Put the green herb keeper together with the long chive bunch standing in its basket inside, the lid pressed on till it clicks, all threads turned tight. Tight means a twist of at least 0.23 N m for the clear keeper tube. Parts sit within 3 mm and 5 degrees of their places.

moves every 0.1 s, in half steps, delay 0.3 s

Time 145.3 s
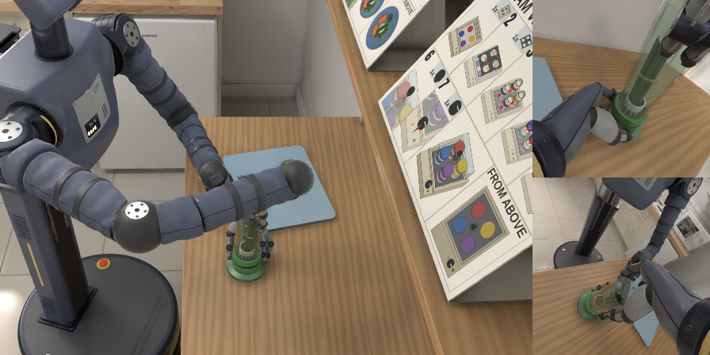C545 R504751462500600500429499571059t515508624i524582625m507582625r490541566l479539559e455704412 L504789464493558418400500508063t515489625i523410628m506411625r490457556l478458551e454777579

Rt501515499i500495499m500495499r500500499l500500499
Rt502532496i499488498m499487497r500500497l500500497
Rt503544489i498481496m499480494
R500500500500504500500i498480496r500500497l501500497
R500500500500538500500t503543488i498478495m500479493r500500497l501501498e479494471
R498500501500576500500m500478493l501501498
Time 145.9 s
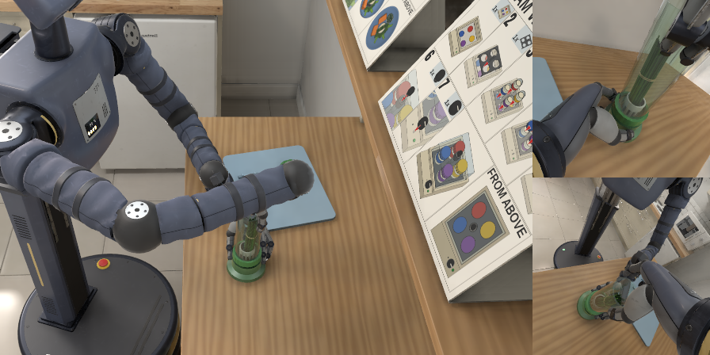C545 R504751462500600500429499571053t516510624i524578625m506578625r490541565l479539558e455704412 L504789464493557418400500508063t515489625i523410628m506411625r490457556l478458551e454777579

R499500498500596500500r500500497l500500498
R499502498500600500500e432492428
R500502500500600500500r500501497l500500498
R500500500502600499500e435472446
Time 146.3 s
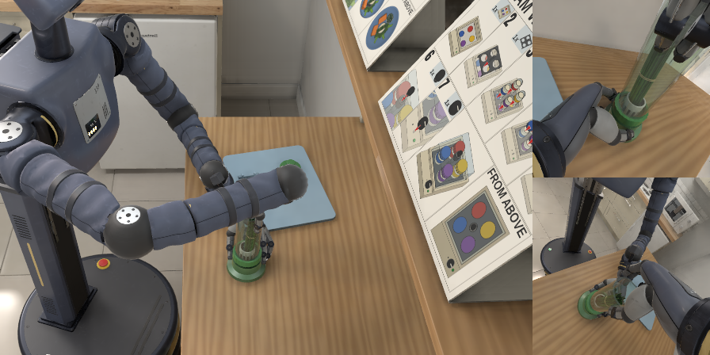C545 R504751462500600500451500587052t515511624i524577625m507578625r490541561l479540555e451703406 L505789464493557418400500508063t515489625i523410628m506411625r490457556l478458551e454777579

R499500498500594497500
R499500498499586498500t506542488i497478495r500501498l500501499e458450476
R499500498500580500500
R499502498500574500500e482444498
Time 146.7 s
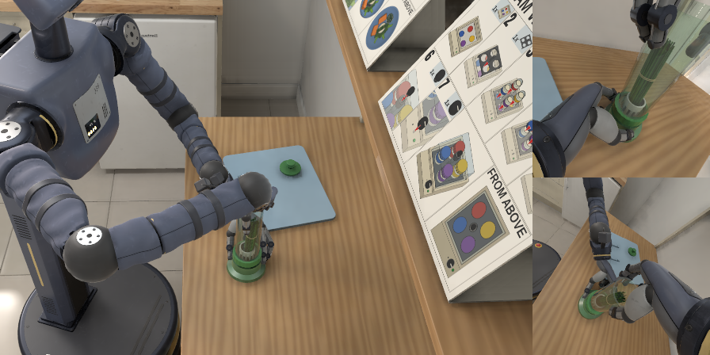C545 R505751462500600500523500597051t514511624i525577625m507578625r490541558l479540553e438700393 L504789464493557418400500508063t515488625i523409628m507411625r490457556l478458551e454777579

R497502500500570500500 Lt503460489i500511500m499526495
R497502500500572500500r499501499l500501499e503482508
R499502498498576501500
R499502498498582501500
